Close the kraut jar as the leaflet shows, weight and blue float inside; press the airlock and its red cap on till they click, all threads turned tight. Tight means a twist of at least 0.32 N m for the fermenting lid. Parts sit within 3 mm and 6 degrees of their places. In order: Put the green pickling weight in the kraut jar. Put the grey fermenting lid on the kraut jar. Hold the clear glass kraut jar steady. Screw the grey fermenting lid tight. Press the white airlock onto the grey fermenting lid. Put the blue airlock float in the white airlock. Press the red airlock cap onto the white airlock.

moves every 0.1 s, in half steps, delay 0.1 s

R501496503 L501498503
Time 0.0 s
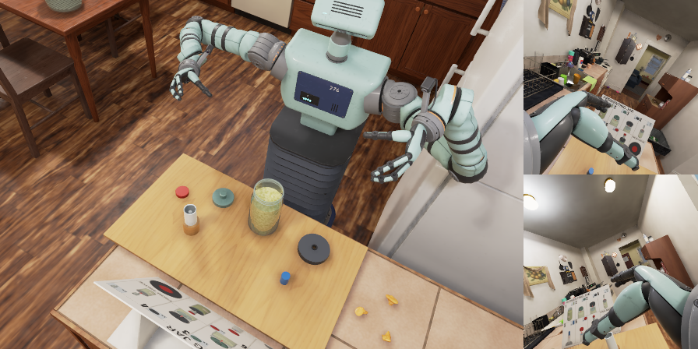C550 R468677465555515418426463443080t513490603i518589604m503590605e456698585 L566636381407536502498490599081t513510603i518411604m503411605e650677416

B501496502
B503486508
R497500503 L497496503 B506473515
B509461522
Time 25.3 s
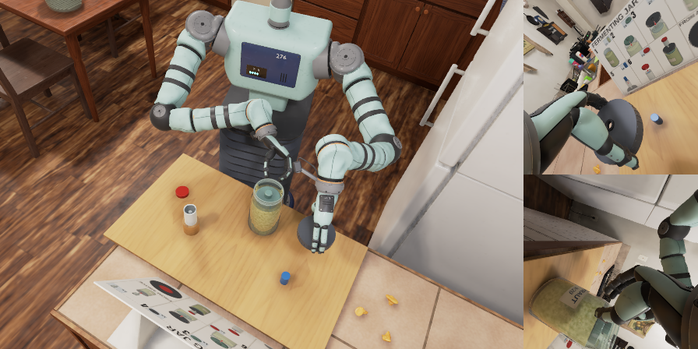C550 R528719430479545413597500477026t513519605i518559606m504558605e443709476 L549700376500600499501501600081t513510603i518409602m502409603e604691440

R500514500 L466476545500464500500
R499500502498500499500 L460486550500466500500
L456492553501466498500e476448484
L455494557503466499500e483416484
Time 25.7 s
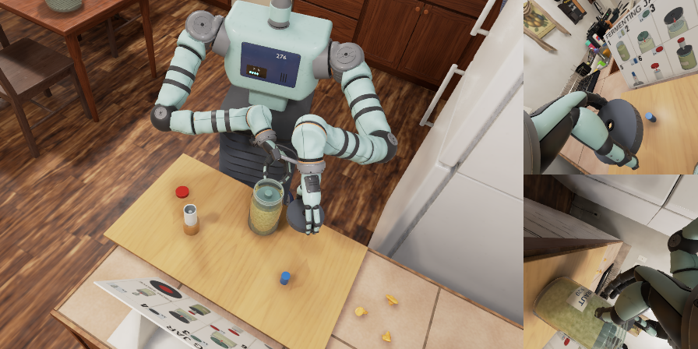C550 R528722430479541411597500477026t513519605i518559606m504558605e443711478 L542696385500600498474502597081t513510603i518409602m502409603e598686437

L454496559502466501500e479396487
L457498558502464501500e466388493
L459502557504464502500e455396499
Re496498498 L457506556504466502500e442388509
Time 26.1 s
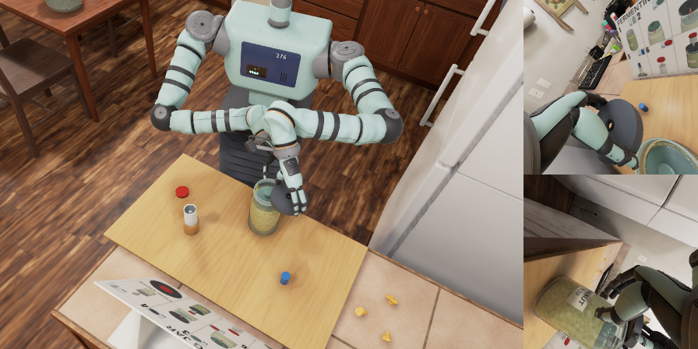C550 R528722430479541411597500477026t513519605i518559606m504558605e442711478 L532697397502600498449503586081t513510603i518409602m502409603e593664434

L458514554502466501500e425368525
L465514548502468501500e412368541
L475510535502476501500e424404542
L486504523502484501500e445442534
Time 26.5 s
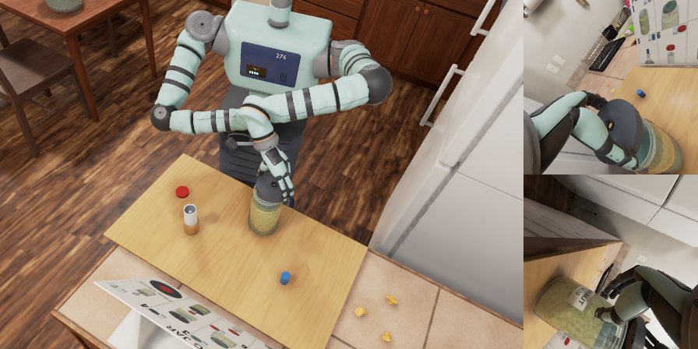C550 R528722430479541411597500477026t513519605i518559606m504558605e442711478 L523701408502600499430502571081t513510603i518409602m502409603e577637440

L495500511502490501500
R502498501
hold
hold
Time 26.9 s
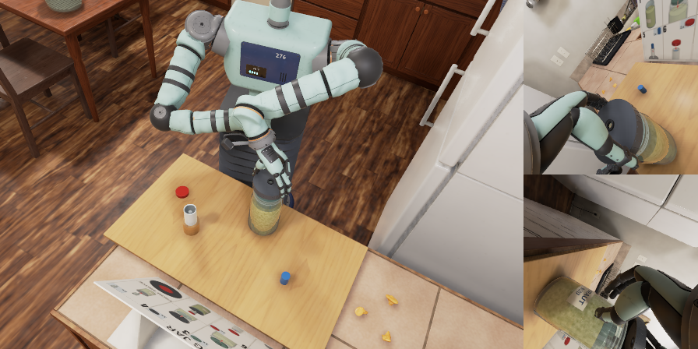C550 R528722430479541411597500477026t513519605i518559606m504558605e442711478 L522701410501600499425501566081t513510603i518409602m502409603e570629444

hold
hold
hold
R500496504 L500496504
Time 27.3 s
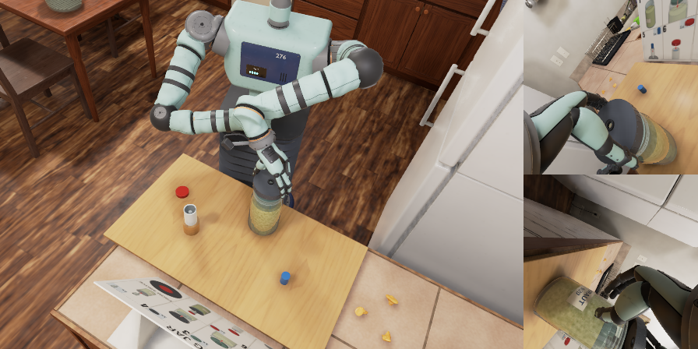C550 R528722430479541411597500477026t513519605i518559606m504558605e442711478 L522701410501600500425501566081t513510603i518409602m502409603e570629444

hold
R501498503
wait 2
Rt500499500i500503500m500501500
Rt500487501i500516499m500509500
Rt498469498i500532495m500526498
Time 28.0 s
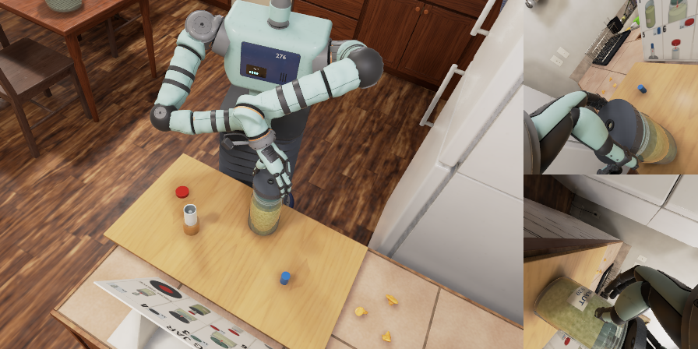C550 R528722430479541411597500477028t513519605i518560606m504559605e442711478 L522701410501600500425501567081t513510603i518409602m502409603e570629444

Rt500457489i500540489m500539492
Rt498463485i500535486m500542486
Rt500476485i500523488
Rt501489490i500511492m500516491
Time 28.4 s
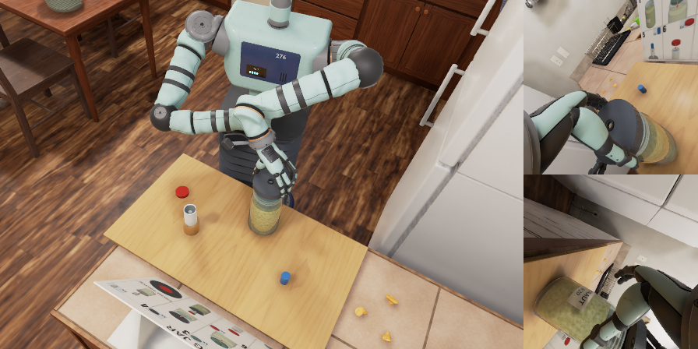C550 R528722430479541411597500477080t512476596i518603595m503601597e442711478 L522701410501600500425501567081t513510603i518409602m502409603e570629444

hold
Rt501498498
R498500495t500504504i500495504m500495504 L499504502
R495506481i500491508m500495504 L501512498e494506498
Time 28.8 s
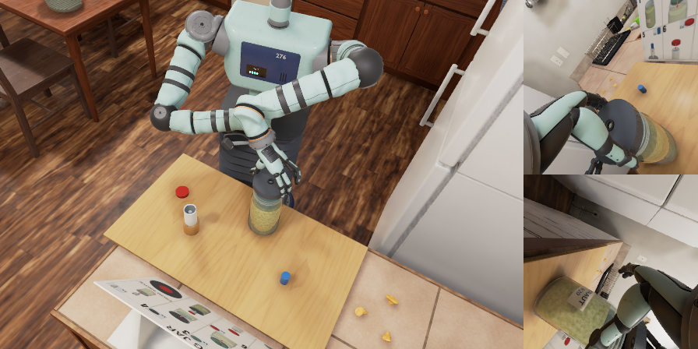C550 R528722430479541411597500477080t513469589i518610590m503611591e442711478 L522701410501600500425501567081t513510603i518409602m502409603e570629444

R492514466t500504504m500495504 L500516496e492504499
R489518454i500495504m500495504 L501516498e491502501
R487520447t500501502i500497502m500495504 L501516503e494504500
R487522447t500501501 L501516503e495510496
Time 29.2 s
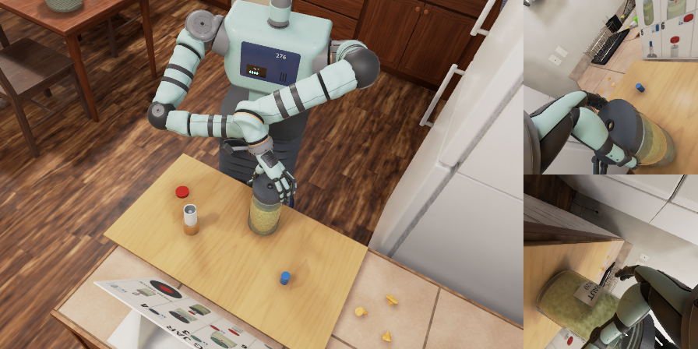C550 R526726421478541411597500476080t513474594i518601597m503604596e441709477 L522706409501600500425501567081t513510603i518409602m502409603e568629444

R489518454t500503502 L499510502e498510495
R490514466t500504503 Le499506497
R496506479t500502501i500498501m500498501
R499500493i500500499m500499500 L501500503502500501500
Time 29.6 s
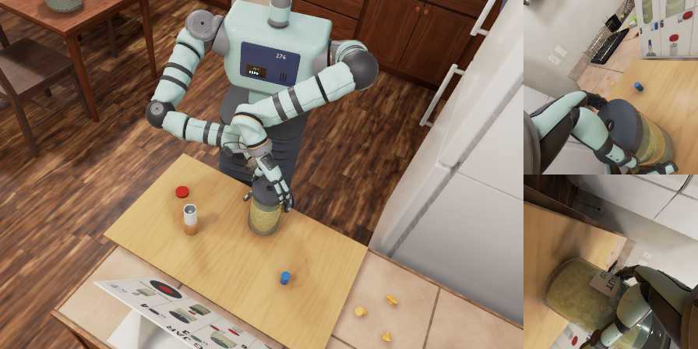C550 R523731411478541411597500477080t513477596i518600598m503601599e440706476 L522708409501600499425501567081t513510603i518409602m502409603e568630444

Rt500501500
Rm500501500
Ri500501500m500501500
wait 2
R502498501
hold
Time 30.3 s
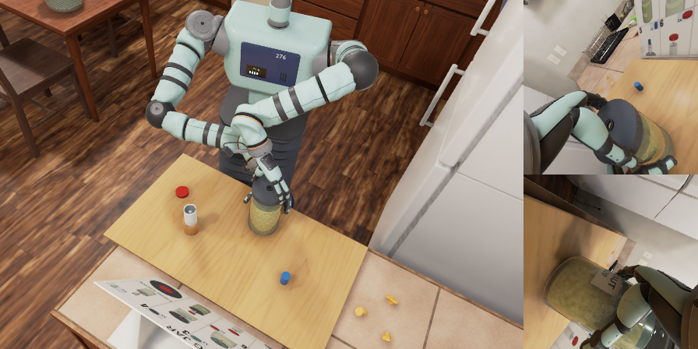C550 R523731411479541411597500477080t512479597i518600598m503601599e440706476 L522708409501600500425501567081t513510603i518409602m502409603e568630444

R502498501
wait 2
Rt500501501i500497502m500497502 L500500504500522500500t502487503
Rt500504503i500495503m500495503 L500500504500546500500
Ri500495503m500495503 L502502505499564502500t503487503
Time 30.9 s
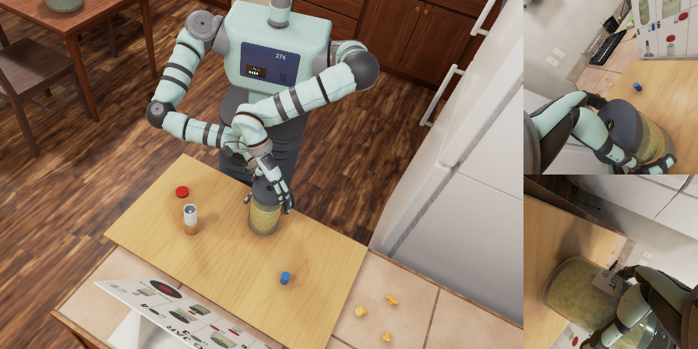C550 R523731410479541411597500477080t512479597i518600598m503600599e441706476 L522708409501600500430501572081t513510603i518409602m502409603e569631443

Rt500504502i500495503m500495503 L502502505499578502500t501487503
Ri500496503m500495503 L502502505500584500500t499487502
Rt500502501i500495503m500495503 L502502505500586500500t497487502
Ri500494503m500495502 L502500505502586501500
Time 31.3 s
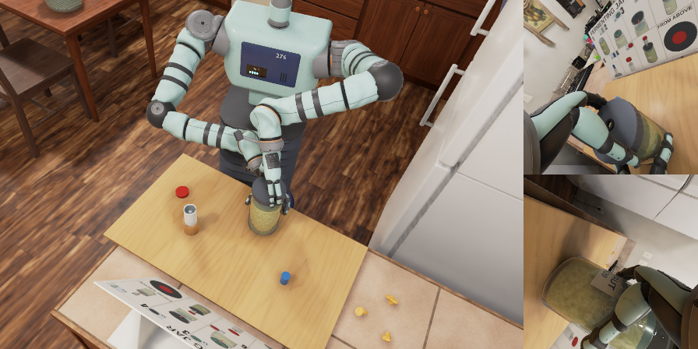C550 R524731410479541411597500477080t512483600i518594602m503594603e441706476 L522708410501600499479501598081t515510603i518409602m502409603e586636440

Rt500503502i500493503m500494502 L502500505502584501500
Rt500503502i500498501m500495501 L502502505499584502500
Rt500504502m500495500 L503502503499584502500
Rt501501500m500500499 L503500503502586501500
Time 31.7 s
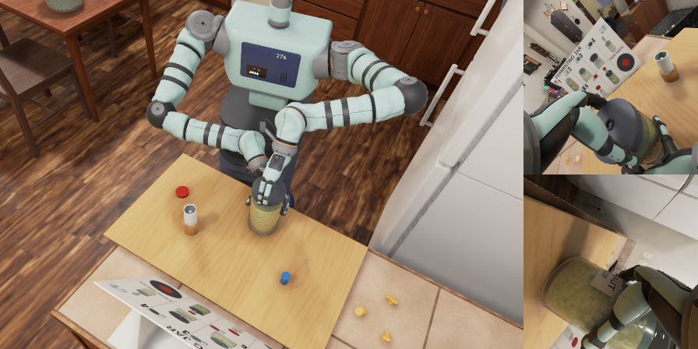C550 R524731410479541411597500477080t512484601i518591603m504588606e441706476 L522708410500600499542501591081t514509603i518409602m502409603e604645441

Rt501515504i500489503m500497500 L503500503502586501500
Rt501529505i499480505m500491501 L504502502500584500500
Rt501539503i499473505m500486501 L504502502500584500500
Rm500486501 L504502502502584501500
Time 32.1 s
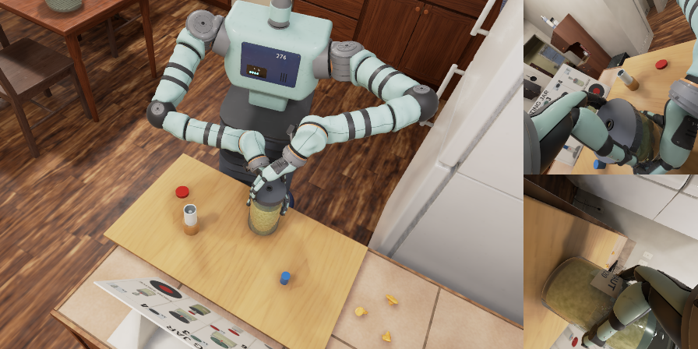C550 R524731410479541411597500477080t513488602i518589604m503587605e441706476 L523708410500600499589500546081t514508603i518408602m502409603e613651443

L502502501502584501500
L502502501502586501500
L502502501500586500500
L500502500500586500500
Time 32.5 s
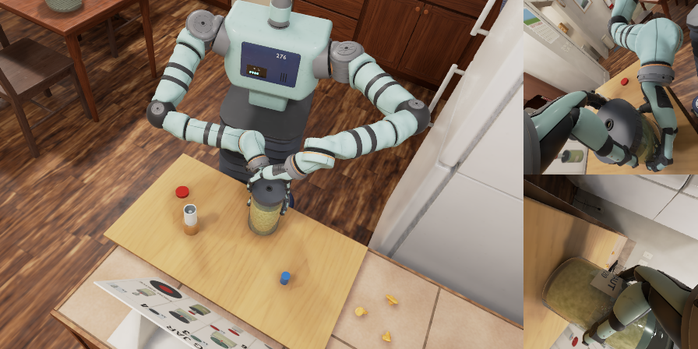C550 R524731411479541411597500477080t513489603i518589604m503587605e441706476 L524708410499600500599501484081t513508603i518408602m502409603e610662439

L500500500501582498500
L500500500501570498500
Rt500534501i499474504m501484500 L500502500500554500500e446516489
L499500502500532500500
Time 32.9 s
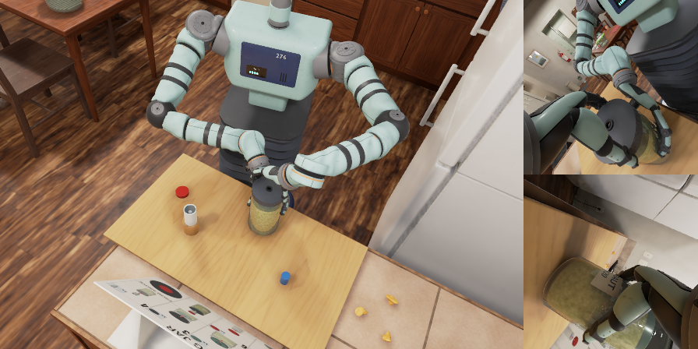C550 R524731411478541411597500477080t513490603i518589604m503588606e441706476 L524708410499600500572501431081t513509603i518408602m502409603e597666435

hold
hold
Lt501491502i500505502m501506501
Lt500497501i500502501m500502501
Rt499533502 Lt500501500i500499500m500499500
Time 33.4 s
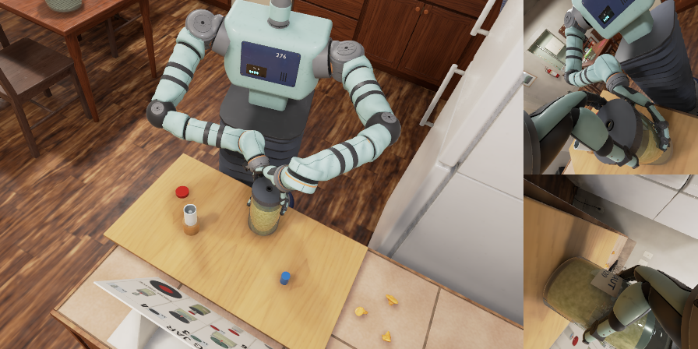C550 R523731411478541411597500476080t513490603i518589604m504588605e441706476 L524708409499600500562501421081t514509603i518409602m502409603e593667434

Li500498499m500498499
L501500503t499500500i500498498m500497498
Lt500501500i500497498m500497498
Lt500504499i500493496m500494496
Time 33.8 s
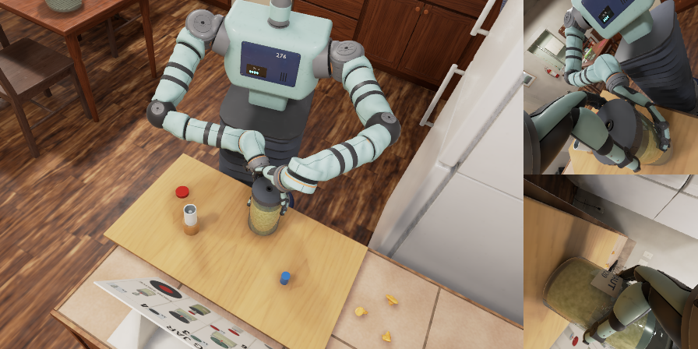C550 R524731411478541411597500476080t512490603i518589604m504588605e441706476 L524709410499600500562501421081t514512603i518407601m502407602e593668434

Lt499511494i500491495m501492496
Lt498511493m501494497
Lt499506496i500497499m501498500
Lt500500499i500501501
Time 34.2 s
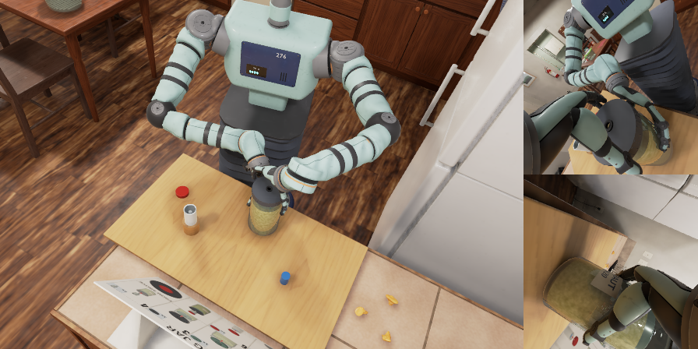C550 R524731411478541411597500476080t512489603i518589604m504588605e441706476 L524709410499600500562501421081t513521598i518399597m502400598e593668434

Lt501497501i500503502
L500498500500498500500i500503502m501501501
L500498500502486501500e506514500
L500498500502470501500
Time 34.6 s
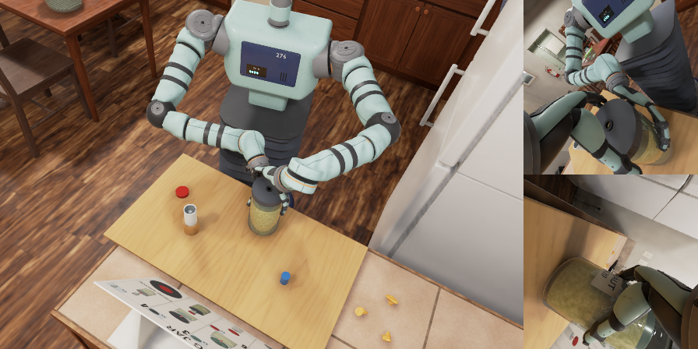C550 R524731411478541411597500476080t512489603i518589604m504588605e441706476 L524709409499600501563501423081t513521598i518400598m503400600e593668434

L501500503502442501500e548516509
L500498504500416500500
L500496504500406500500
L500496504499404502500
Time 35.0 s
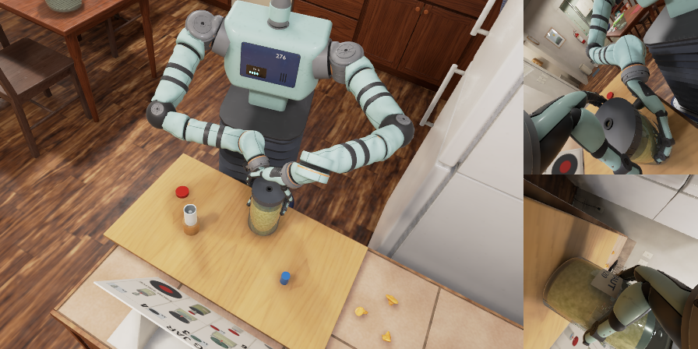C550 R524731411478541411597500476080t512489603i518589604m504588605e441706476 L524709410499600501593501463081t513520598i518401599m504401600e604670437

Rt500533502i499474504m500483501 L498498506499404502500
L498498506499404502500
L498496506499406502500
L496496505499406502500
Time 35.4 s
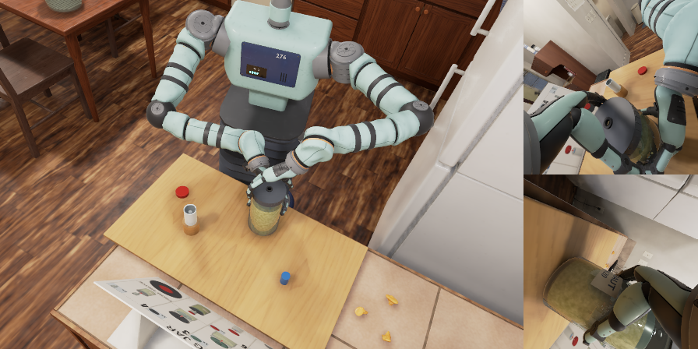C550 R524731411478541411597500476080t512490603i518589604m503588606e440706476 L524709410499600500593501536081t513520598i518401599m504401600e615662442

L497498503499404502500
L495498502499404502500
L496496500498404499500
L496496500499404497500
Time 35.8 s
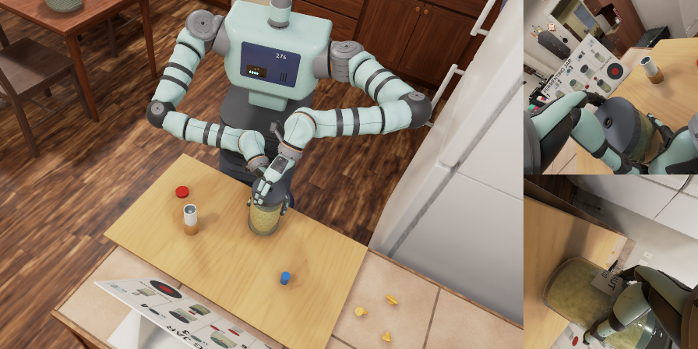C550 R524731411478541411597500476080t512490603i518589604m503588606e441706476 L523709411498600499545501589081t513520598i518401599m504401600e610655440

Rt499531502m501482501 L496496500499404497500
L496496500499404497500e396438496
L498498499499404497500
L501496498499406497500
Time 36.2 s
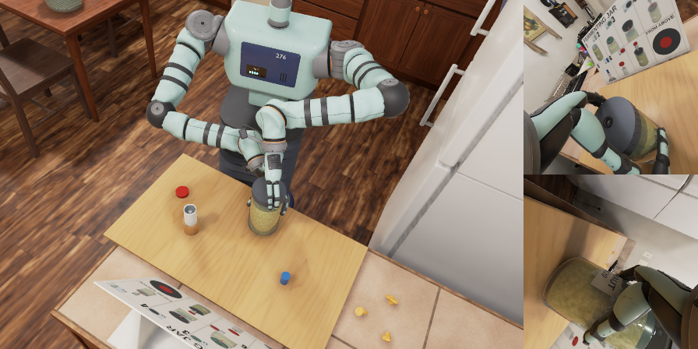C550 R524731411479541411597500476080t512490603i518589604m504588606e441706476 L522709410499600499473501596081t513520598i518401599m504401600e590644437

L500496500500420496500e408458518
L499496502500440496500e411446532
L500494500499466497500
Le480484511
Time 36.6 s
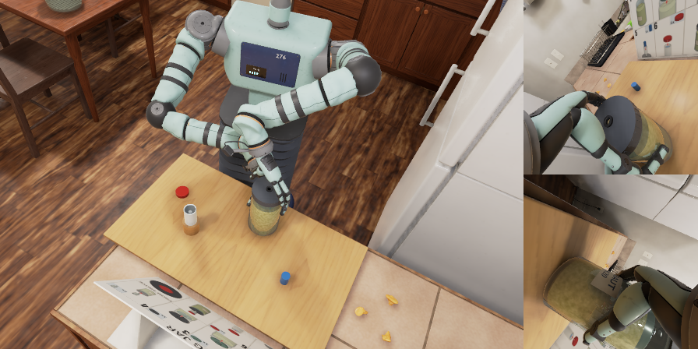C550 R523731411479541411597500477080t512490603i518589604m504588606e441706476 L522709410501600498427502568081t513520598i518401599m504401600e570633442

hold
hold
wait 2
L502498501
L502500501
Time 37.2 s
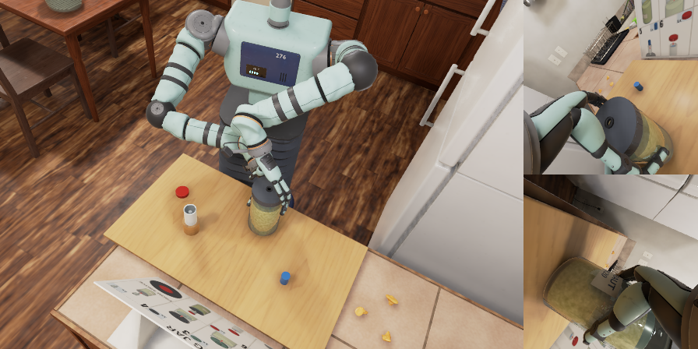C550 R523731411479541411597500477080t512490603i518589604m504588606e441706476 L522709410502600498426502567081t513520598i518401599m504401600e567631443

hold
L502498501
hold
hold
Rt499530502i498473504 Lt502502500i500505503m500509503
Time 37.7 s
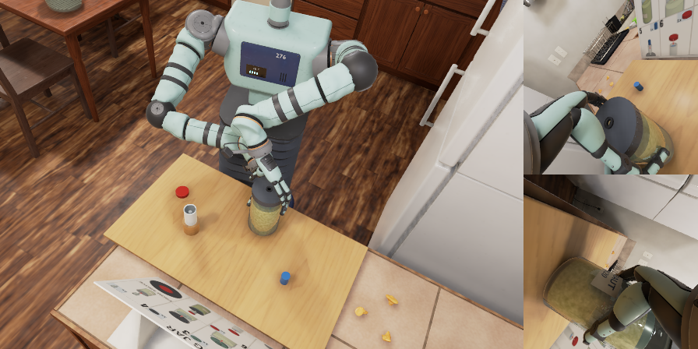C550 R523731411479541411597500477080t512490603i518589604m504588606e441706476 L522709409502600498426502567081t513520598i518401599m504401600e567631443

Lt503493505i500511505m500511503
Lt504491505i500512504m500511502
Lt501488505i500505503m500507503
Lt500483505i500505503
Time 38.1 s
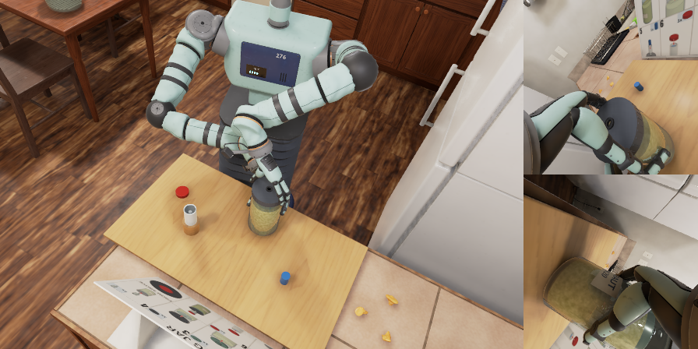C550 R523731411479541411597500477080t512490603i518589604m504588606e441706476 L522709409502600498426503567081t516515602i518408602m504410602e568631443

Lt497481504i500512503m500509502
Lt496479503
Lt496476502
Lt496475502
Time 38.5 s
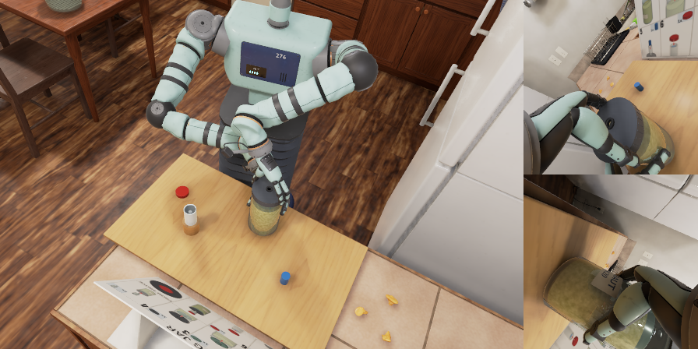C550 R523731411479541411597500477080t512490603i518589604m504588606e441706476 L522709409502600498426503567081t515509603i518408602m503410604e567631443

Lt497475502i500510503
Rt499529502i499472504m501481500 Lt498475501m500510501
hold
L502498501500504500500
L504498502500522500500
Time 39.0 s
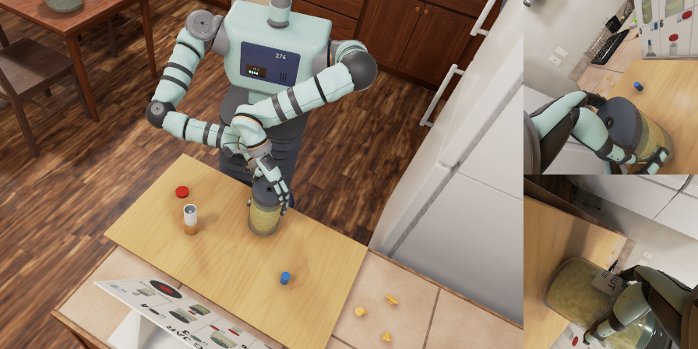C550 R524731411479541411597500477080t512490603i518589604m504588606e441706476 L522709409502600498426503567081t514506604i518406601m503408603e567631443

L504500502500542500500
L506500502500562500500t502478501
L506500502500578500500
L506500502499584502500
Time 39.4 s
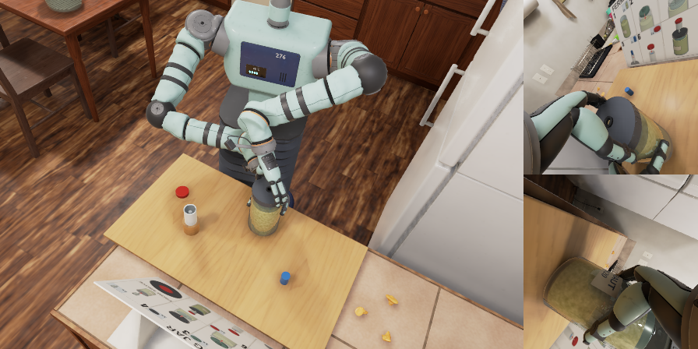C550 R524731410479541411597500477080t512490603i518589604m504588606e441706476 L522709410501600498449502586081t514505604i518405601m503407603e576632442

L504500502501586503500t499485501
L504500502500586500500i500509503
L504500502500584500500t498485501
Rt499528503m500481501 L502500501500584500500
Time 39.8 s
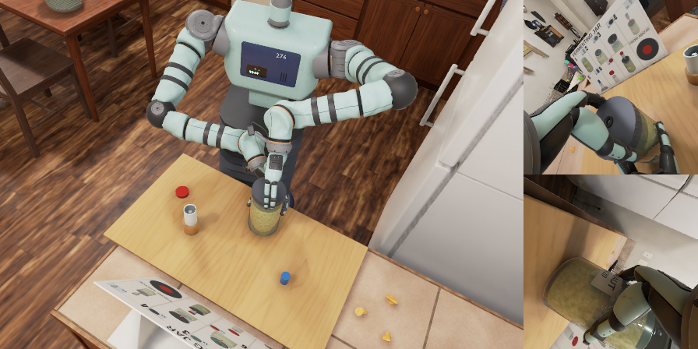C550 R524731410478541411597500476080t512490603i518589604m504588606e440706476 L523709410500600498511502599081t516505604i518404600m502407603e596641440

L502500501499586502500
L502500501501586503500
L502500501502586501500
L500500500500586500500
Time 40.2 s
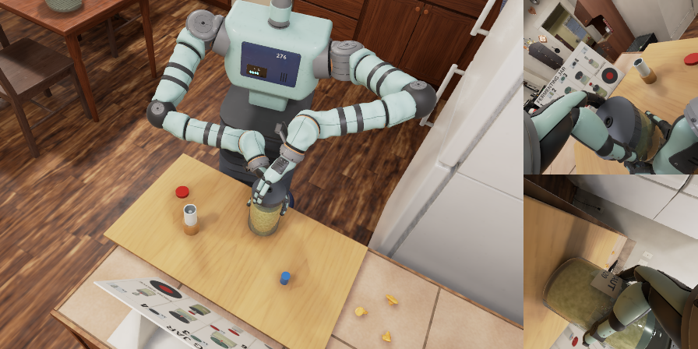C550 R524731410479541411597500477080t512489603i518588604m503587606e441706476 L524709410499600499569502572081t515505604i517404600m502406603e611648442

L500500500499584502500
L500500500501584503500
L500500500502584501500
L497500501500586500500
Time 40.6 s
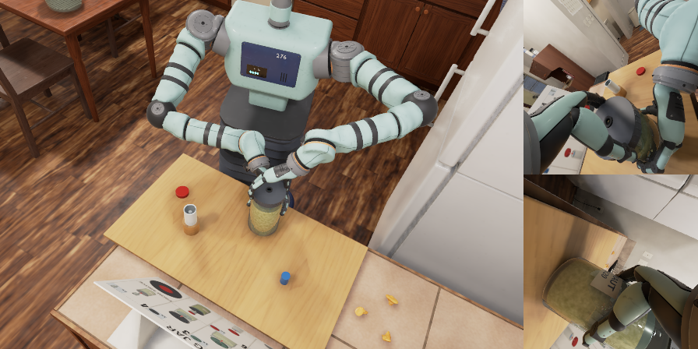C550 R524731410479541411597500477080t512488603i517588604m503587606e441706476 L524709410498600500599502516081t515505604i517404600m502406603e614656442

L497500501500586500500
L497500501502586501500
L497500503500584500500
L498500504500572500500e430528482
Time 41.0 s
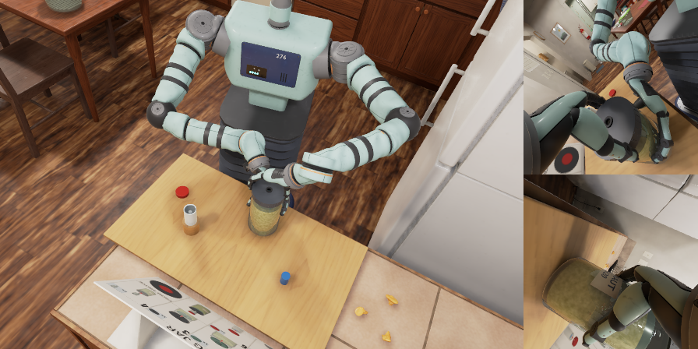C550 R524731410478541411597500476080t512488603i517588605m503587606e441706476 L524709409498600502588503453081t517505604i517404600m501407603e603665437

L498500504500556500500e439530486
L498500504498534499500t493485501
Lt490486501
Lt488486501
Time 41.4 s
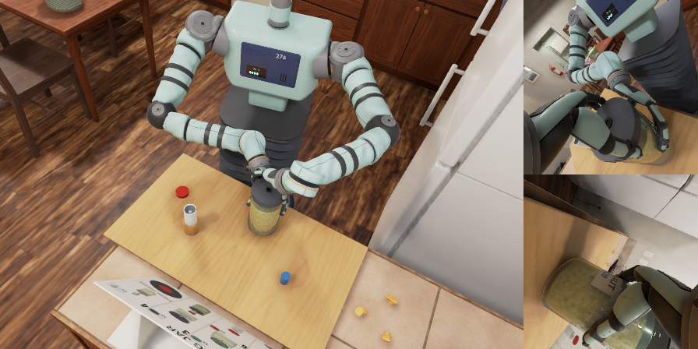C550 R524731411477541411597500475080t512488603i517587605m503587607e441707476 L524709409498600502564503423081t523504604i517406601m499407603e593670434

L499500502501504498500
Lm504512502
Rt498529503i499475504m502483500
Rt498521503i500481503m502487500 Lt494490501i501506502m503509502
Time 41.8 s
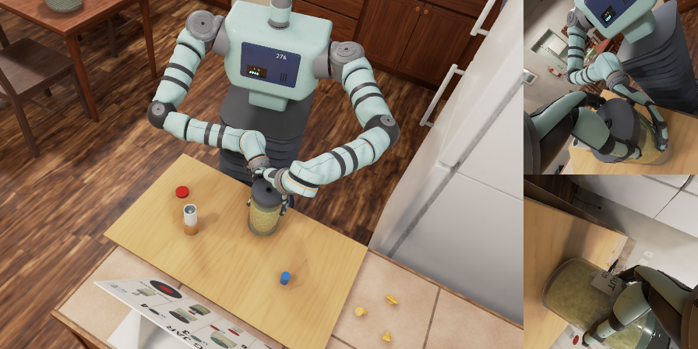C550 R524731411477541412597500475080t513488603i517588605m503587607e441707476 L524709409499600502563502423081t522504604i517406601m500407603e593670434

Rt499507502i500493502m501496501 Lt497497501i500502501m501503501
Rt500499500i500499500m500501500 Lt500501500i500499500m500500499
Rt500499500i500501500m500501499 Lt500501500i500499499m500499499
Rt500499500i500501500m500502499 Lt499501500i500498498m500498498
Ri500501499m500502498 Lt499501500i500498498m500497498
Rt500498499i500503498m500506496 Lt497506499i500494496m500494496
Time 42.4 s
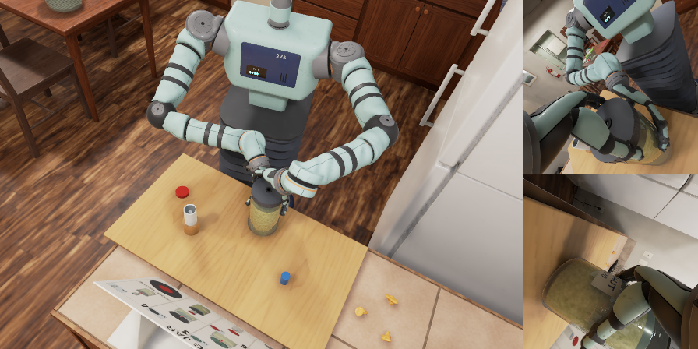C550 R524731411478541411597500476080t512484601i518591604m503589606e441706476 L524710409499600502562502422081t523507604i517404600m500405602e592670434

Rt500493496i500509494m500512493 Lt494515494i500491494m502491495
Rt502491494i500510493m500512493 Lt493515493i501493496m503494497
Rt499494495i500511491m500507496 Lt493508495i501497498m503498499
Rt498499499i500506495m501502499 Li501502502m502502502
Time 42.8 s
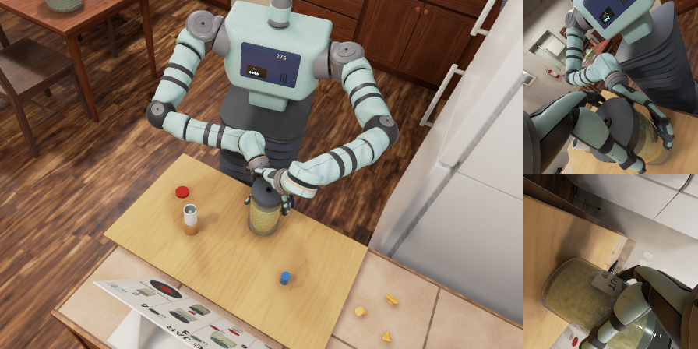C550 R524731410478541411597500477080t513478598i518597601m503599600e441706476 L524710409499600502562502421081t518519600i517396595m501398597e592670434

Rt499502501i500501499 Li500504503m501503502
Li500504503
Li500503502
R500496504t501501500
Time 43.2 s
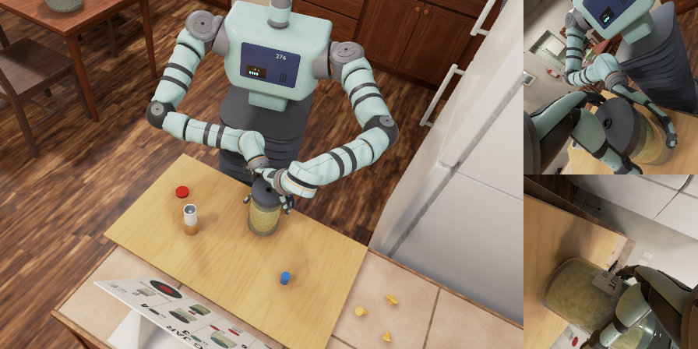C550 R524731410479541411597500477080t512477597i518601597m504601599e441706476 L524710409499600502562502421081t513521597i518399597m503400599e592670434

R503488519 L498492504500494500500i500501501
R506480537 L498486504500486500500
R512472555 L500480504500478500500
R516462565e507508505 L501474503500470500500
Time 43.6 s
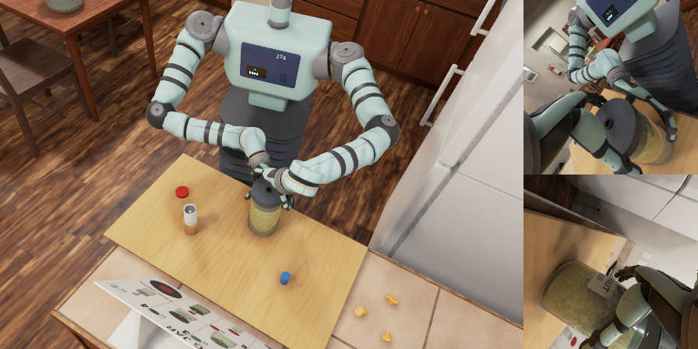C550 R524729414479541411597500477080t513478597i517600597m504601599e440707476 L524709409499600502566502425081t513521598i518400598m503400599e594669434

R514444560505502498500e510496496 L502472501500466500500
R509426547510504496500e512486488 L502472494499464502500
R500412526518504494500e514472477 L511466468495468502500
R488402504523506492500e507454473 L518458440488472502500
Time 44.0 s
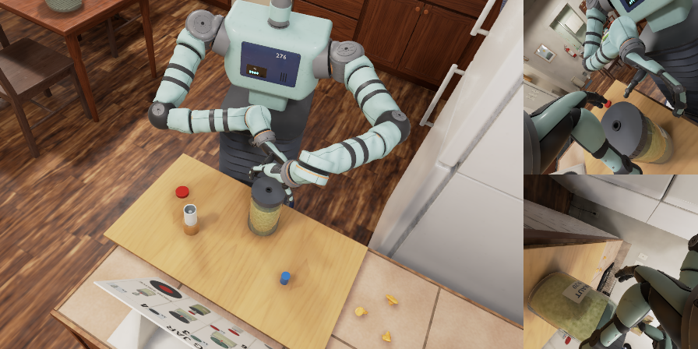C550 R527717427479545413597499476080t513478597i517600597m504601599e442707476 L524703408498600501583502444081t513521598i518401598m503400599e600666436

R463412485527508492500 L524470421486476503500
R440428473530508491500 L526486411483476504500
R423454466526506489500 L527500407483476504500
R411478463524506490500 L526510411481474503500
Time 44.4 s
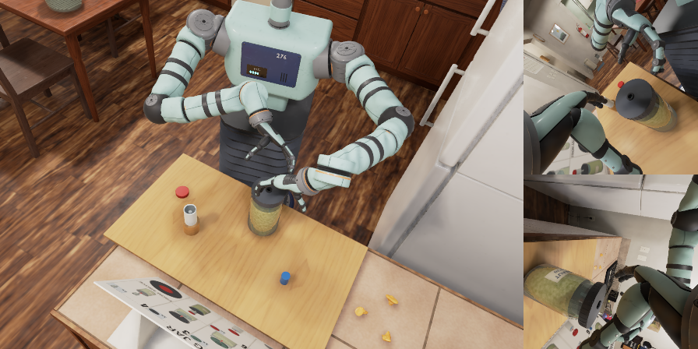C550 R520700424478563425596499471080t513478597i518600597m504601599e439696471 L530698391497600492592500462081t513521597i518401598m503400599e600663436

R406492461523506492500 L523536423480472502500
R406494459523506492500 L519562439480472502500
R408498460523506492500 L516582457481474503500
R412506462523506492500e464494524 L511594472481476503500
